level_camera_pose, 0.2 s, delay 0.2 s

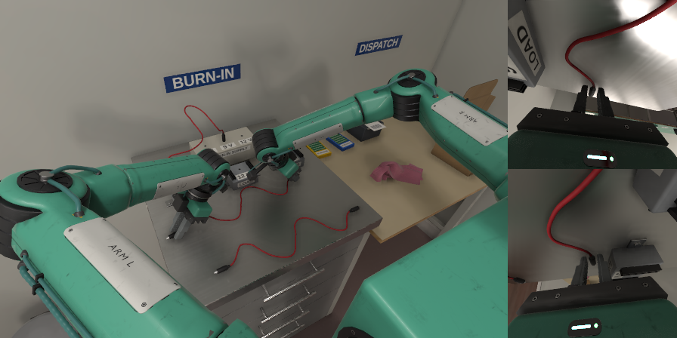R 142 633 690, 47 82 33, -58 0 82, 19. L -191 633 462, -47 82 -32, 58 1 -82, 19. Base. Camera 648, 1 66 75, 100 -2 0
R536658423547582533442500582019 L452658365453582468558501418019 B500500500

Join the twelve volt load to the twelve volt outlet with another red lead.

R535657423547582533442500582000 L452657365453582468558501418000
